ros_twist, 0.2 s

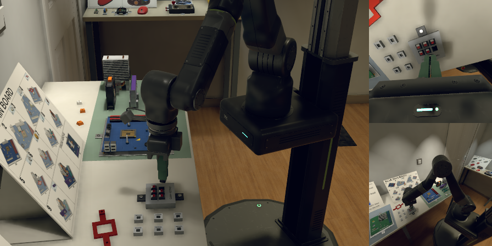R 510 244 71, 0 0 -100, -55 -84 0, 3. Base. Camera 829 1122 705, -35 -81 -47, -92 39 0

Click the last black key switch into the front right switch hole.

twist: {linear: {x: -0.001, y: -0.045, z: -0.023}, angular: {x: 0.00, y: 0.01, z: 0.79}}
gripper: {position: 0.000}
cmd_vel: {linear: {x: 0.000, y: 0.000}, angular: {z: 0.00}}
